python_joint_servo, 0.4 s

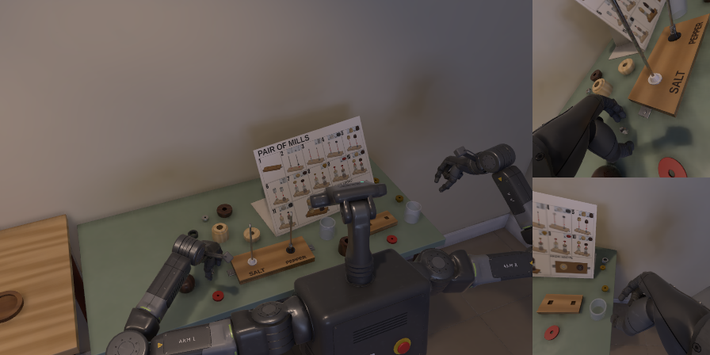R joints 117 107 -66 113 -77 83 -146, 370 -471 175, 12 37 -92, 95 -30 0, 16, tips 15 25 124, 15 69 125, 6 44 74, -10 40 66, -21 39 59. L joints 82 83 -59 128 86 -63 12, 437 278 21, 0 0 -100, -83 56 0, 44, tips 15 -17 124, 24 -76 125, 7 -76 125, -10 -40 66, -22 -39 59. Torso joints 137. Base. Camera -531 452 1164, 73 -27 -63, -36 -93 -2
right.servo_j([2.051, 1.868, -1.155, 1.967, -1.349, 1.445, -2.547])
right.gripper.move(0.016)
right.move_thumb(0.015, 0.025, 0.124)
right.move_index(0.015, 0.069, 0.125)
right.move_middle(0.006, 0.044, 0.074)
right.move_ring(-0.010, 0.040, 0.066)
right.move_little(-0.021, 0.039, 0.059)
left.servo_j([1.430, 1.449, -1.036, 2.240, 1.508, -1.091, 0.206])
left.gripper.move(0.044)
left.move_thumb(0.015, -0.017, 0.124)
left.move_index(0.024, -0.076, 0.125)
left.move_middle(0.007, -0.076, 0.125)
left.move_ring(-0.010, -0.040, 0.066)
left.move_little(-0.022, -0.039, 0.059)
torso.move(0.137)
base.move(0.000, 0.000, 0.000)

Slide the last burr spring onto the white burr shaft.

right.gripper.move(0.015)
right.move_thumb(0.015, 0.026, 0.124)
right.move_index(0.015, 0.068, 0.125)
right.move_middle(0.006, 0.044, 0.075)
left.servo_j([1.496, 1.425, -0.974, 2.218, 1.583, -1.195, 0.206])
left.move_thumb(0.016, -0.017, 0.124)
left.move_middle(0.007, -0.077, 0.125)
left.move_ring(-0.010, -0.041, 0.066)
